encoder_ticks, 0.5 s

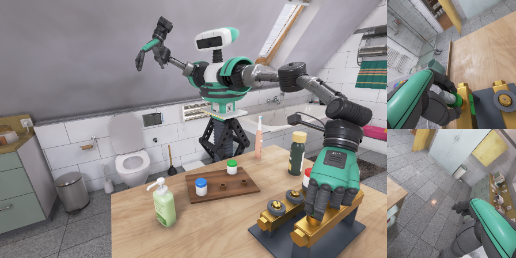R joints 121 18 -78 91 -96 100 -108, 430 31 1396, 0 0 -100, 100 0 0, 96, tips 15 -12 123, 21 106 124, 4 106 125, -13 107 122, -28 104 102. L joints 66 95 -83 46 128 -48 -41, 305 807 1076, 1 0 -100, -93 -36 -1, 26, tips 15 -25 124, 24 -66 126, 6 -67 126, -10 -43 56, -22 -42 51. Torso joints 396. Base. Camera 678 972 1393, -41 -85 -34, -89 46 -7
3425,2251,1163,3089,955,3190,823,96,15,-12,123,21,106,124,4,106,125,-13,107,122,-28,104,102,2797,3132,1108,2568,3506,1501,1582,26,15,-25,124,24,-66,126,6,-67,126,-10,-43,56,-22,-42,51,396,0,0,2048

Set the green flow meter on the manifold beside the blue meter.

3425,2251,1163,3089,955,3190,823,96,15,-12,123,21,106,124,4,106,125,-13,107,122,-28,104,102,2797,3132,1106,2568,3507,1500,1582,37,15,-21,124,24,-73,126,6,-73,126,-10,-42,58,-21,-41,51,396,0,0,2048
